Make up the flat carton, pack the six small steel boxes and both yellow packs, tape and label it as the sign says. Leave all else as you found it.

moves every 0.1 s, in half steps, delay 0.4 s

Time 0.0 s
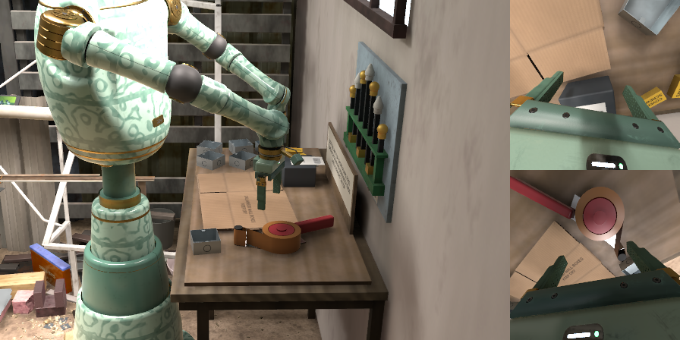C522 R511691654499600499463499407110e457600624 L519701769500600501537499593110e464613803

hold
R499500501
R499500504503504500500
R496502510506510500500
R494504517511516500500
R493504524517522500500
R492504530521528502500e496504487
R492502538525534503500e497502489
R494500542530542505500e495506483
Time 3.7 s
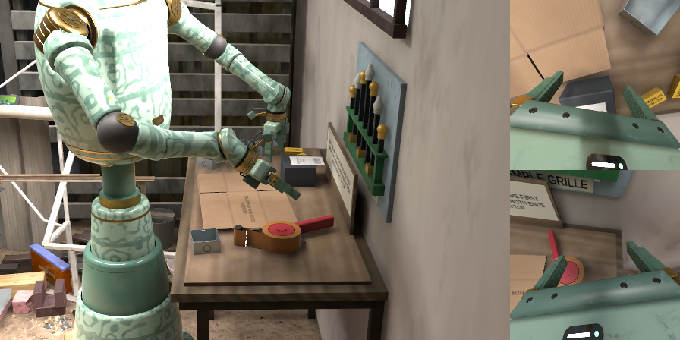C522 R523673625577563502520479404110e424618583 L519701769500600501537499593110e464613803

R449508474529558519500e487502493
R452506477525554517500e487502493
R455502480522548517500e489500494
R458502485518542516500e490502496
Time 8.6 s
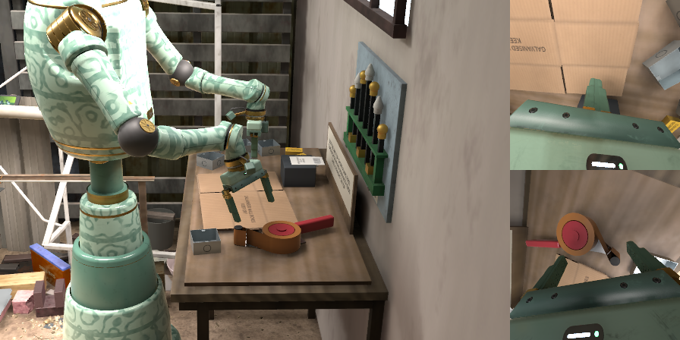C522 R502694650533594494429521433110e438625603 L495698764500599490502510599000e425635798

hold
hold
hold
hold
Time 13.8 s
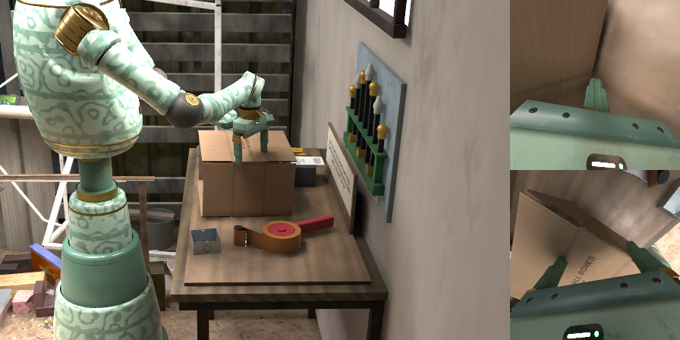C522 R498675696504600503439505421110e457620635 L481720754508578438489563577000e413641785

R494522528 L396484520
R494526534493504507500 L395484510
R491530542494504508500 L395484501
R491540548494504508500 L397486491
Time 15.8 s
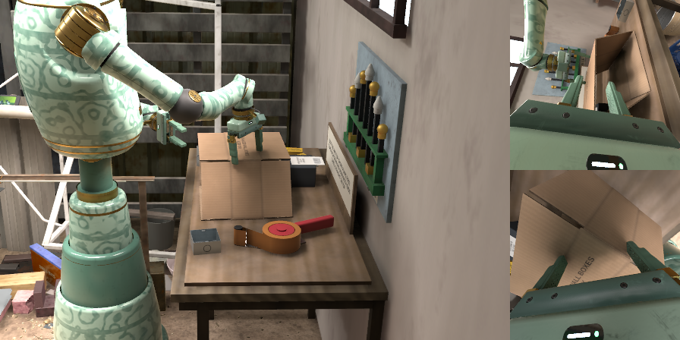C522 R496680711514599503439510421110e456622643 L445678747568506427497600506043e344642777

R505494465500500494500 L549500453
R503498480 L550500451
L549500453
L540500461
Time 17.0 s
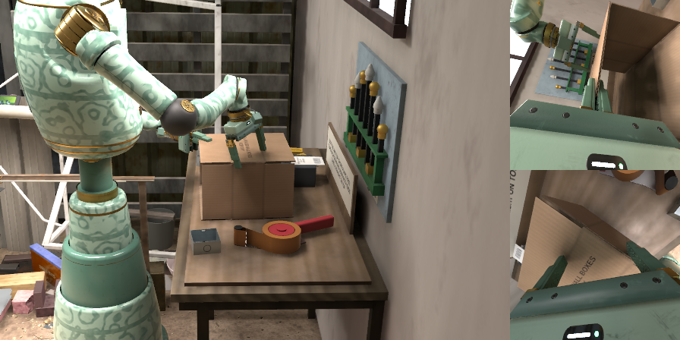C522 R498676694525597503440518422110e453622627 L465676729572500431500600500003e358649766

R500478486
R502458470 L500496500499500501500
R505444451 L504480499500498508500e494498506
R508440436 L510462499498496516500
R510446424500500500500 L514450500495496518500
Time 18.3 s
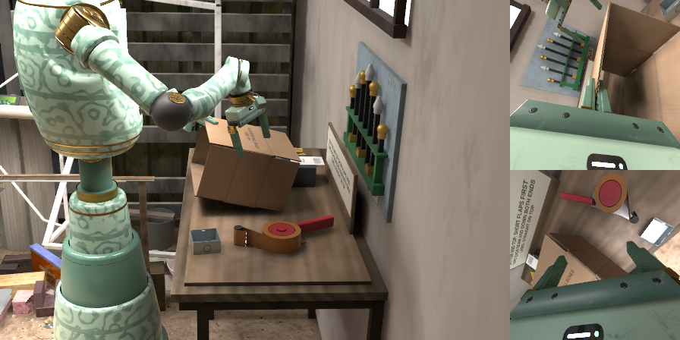C522 R501657670525597504440519423110e451611605 L471658729573519435472596496003e361648778

L552464519484486546500e606500509
L552476522484486546500e606490517
L551488523484488546500e599482521
L546502525482488545500e585476521
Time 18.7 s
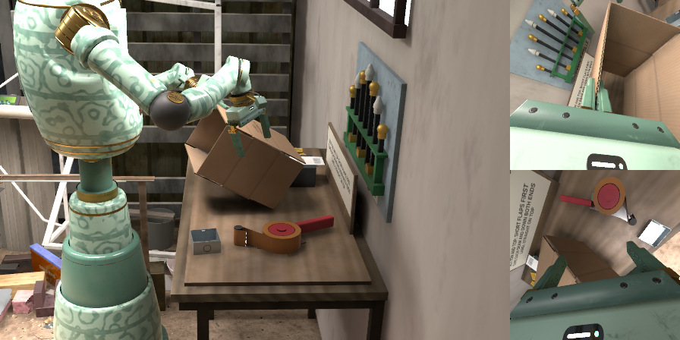C522 R501657669525597504439518423110e451611605 L481647731570537439445582487003e378651774

L545512526482488542500e572476519
L539522526482488539500e559478515
L534530523484490535500e548480512
L527534522485490531500e537482509
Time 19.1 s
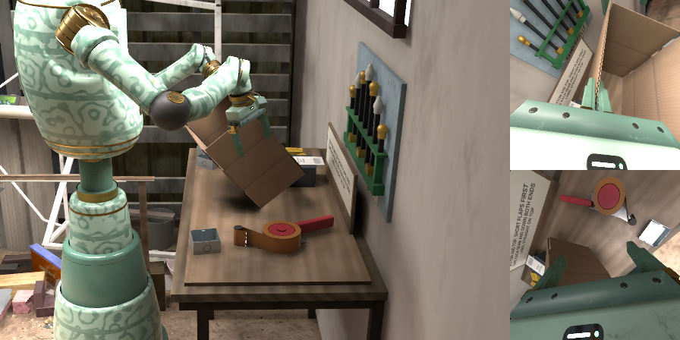C522 R501657669525597504439518423110e451611605 L492643736559554439421555472003e400648779

L522536520487492527500e530484505
L518536519488494522500e525488503
L515534516488494520500e521490502
L514534514490494518500e518492502
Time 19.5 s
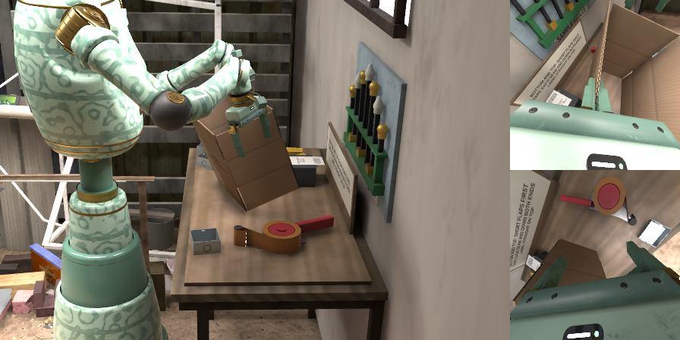C522 R501657669525597504439518423110e451611605 L501649741547562437412526461003e410644782

L511530511493494518533e516492499
L504516507
L500504503
hold
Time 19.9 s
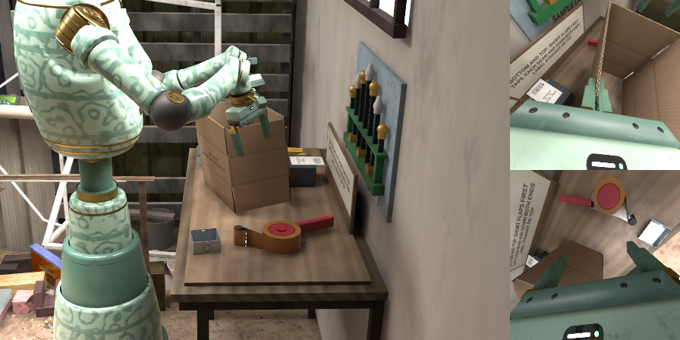C522 R501657669525597504439518423110e451611605 L504656744539563433411509456003e414642782

L499498501
L494488511
L487476524
L478464535
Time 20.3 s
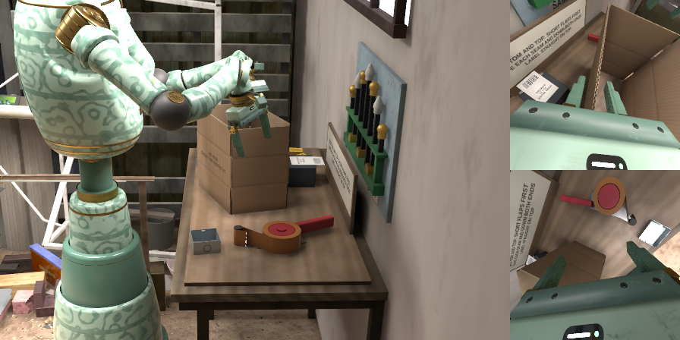C522 R501657669525597504439518423110e451611605 L506660746536564432412500453036e416640782

L475460541
L480466534
L487476524
L493486513
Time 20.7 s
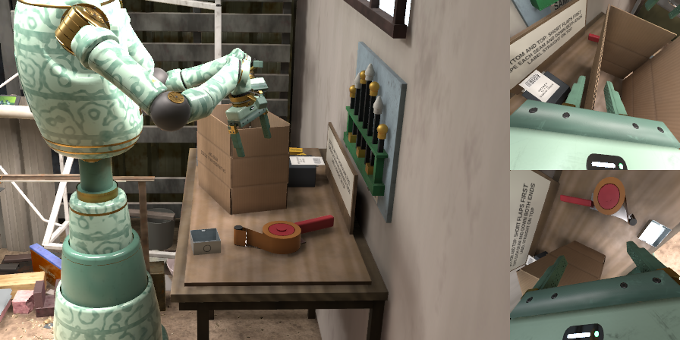C522 R501657669525597504439518423110e451611605 L505657748536564433412500453036e415640784

hold
hold
hold
R497492489499490501460 L510480499507508496500
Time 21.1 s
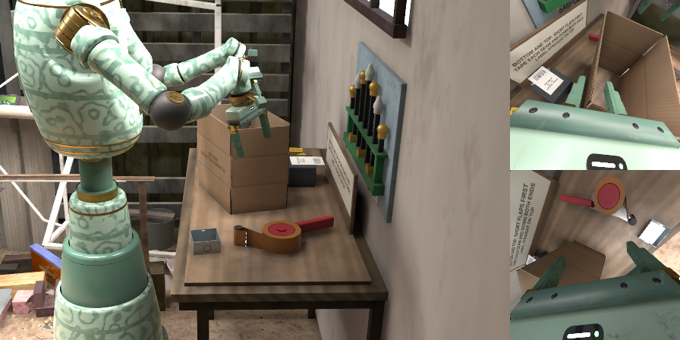C522 R501657669525597504439518423110e451611605 L501650756536564433412500453036e413638792

R495484477496476504460 L521456496516516490500e544472508
R492474463493460510460 L533430493526526486500e568452510
R489466449491446514478 L540414492533534482500e583434511
R488458439490436515500 L536412491539540479500e582424510
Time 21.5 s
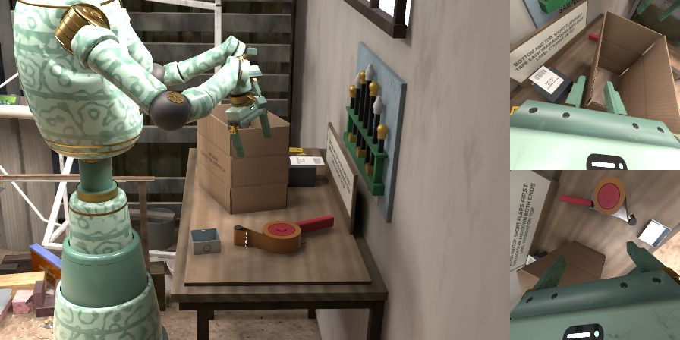C522 R500657669524597504440518422107e451611605 L501650756536565433411500454036e413638792

R487456435488432517500 L517426486541546479500e566432505
R485458439488436517500 L471470478541550482500e528466509
R487464446490444515500 L427516471537550486500e487504515
R491472462491460511500 L404542467534550489500e467522518
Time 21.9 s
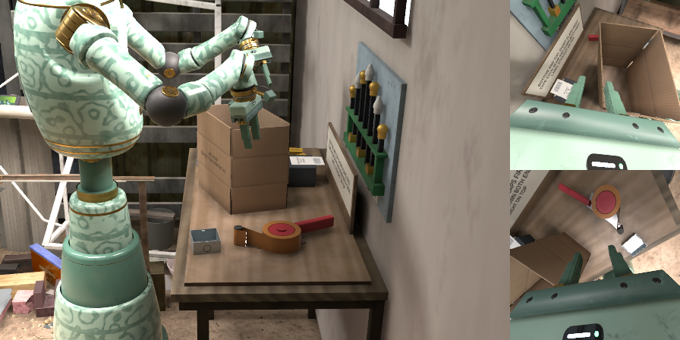C522 R498649658514599505474509404048e449605597 L509632755529576441404521481036e430625795

R495482474494474506500 L397552466533548491500e462526518
R497492486497486503500 L394558466534548492500e462526515
L400556463533550493500e473512518
L420544446533554496500e507492504
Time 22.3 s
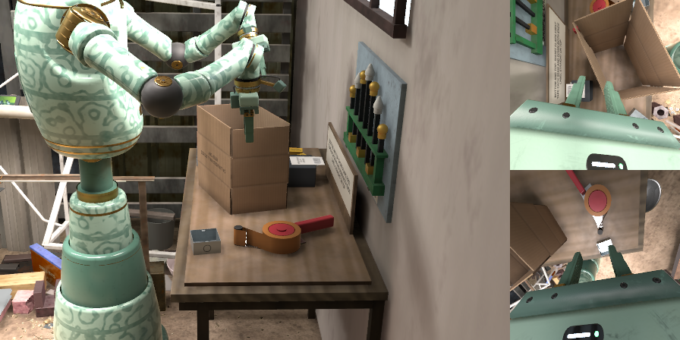C522 R496642647502600502512502401048e449599593 L500630750521587454407532519036e433621796

L445530426534560498512e546470481
L484510409531560500500e581446452
L518494401527556505500e593436421
R500500500 L533486399523552506500e588432404
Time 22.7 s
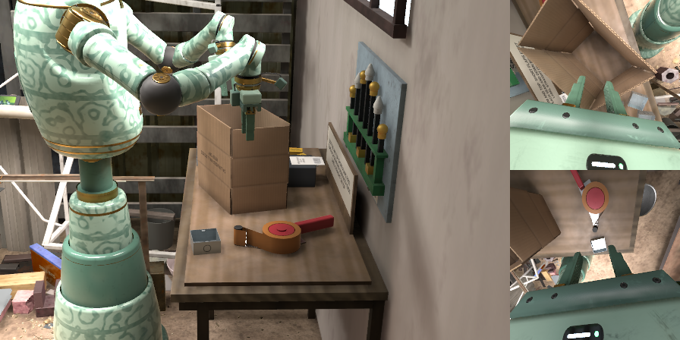C522 R495641645500600500520500402048e448598592 L477643740512596474427526564036e427625800

L533484404520546506500
L525486428514536503500
L516488451508524503500
L506494475503512503500
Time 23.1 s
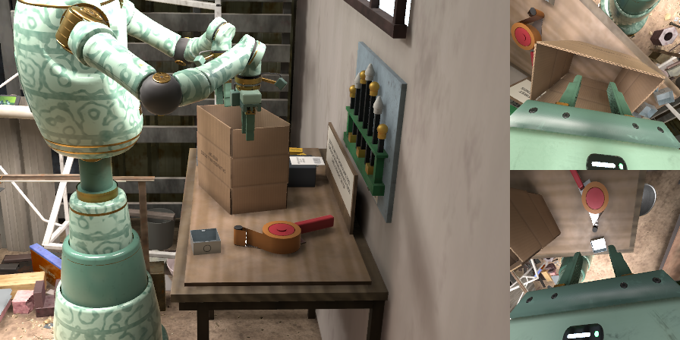C522 R496641645500600500520500402048e448597592 L479643720503600492461508592048e445612785

L500498492500504500500
hold
hold
B500500501
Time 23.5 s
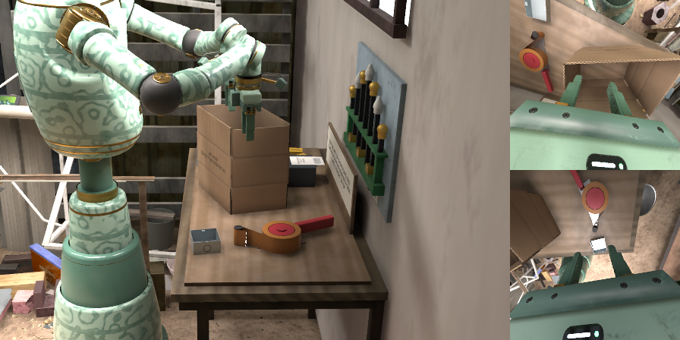C522 R496641645500600500520500402048e448597592 L483641709499600501480499598048e451605771

L500500500 B500503510
B500509527
B500515544
B499519556
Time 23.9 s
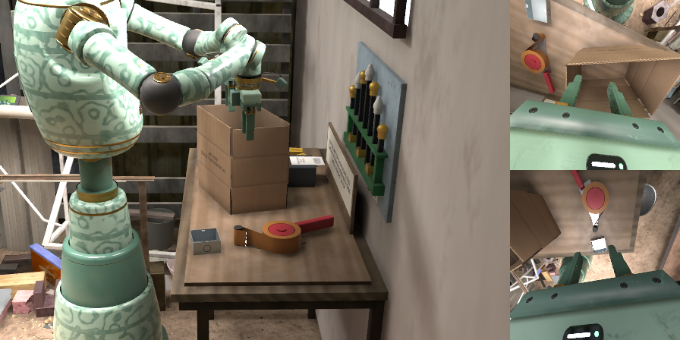C522 R496641645500600500520500402048e448597592 L482641709500600500480500598048e451605771

B499521562
B499520561
B500517552
B500513538
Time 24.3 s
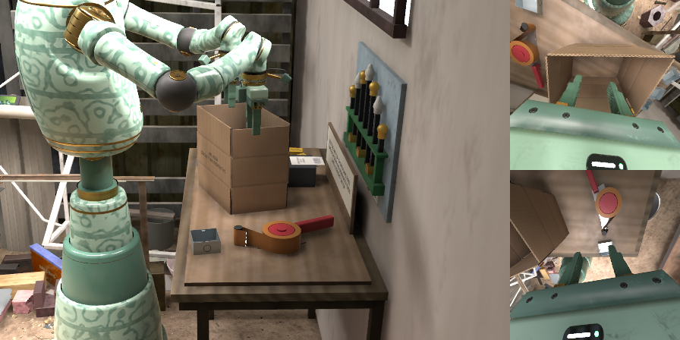C522 R501641665500600500532500405048e460597606 L480641726500600500469500595048e442605784

B500507521
hold
hold
hold
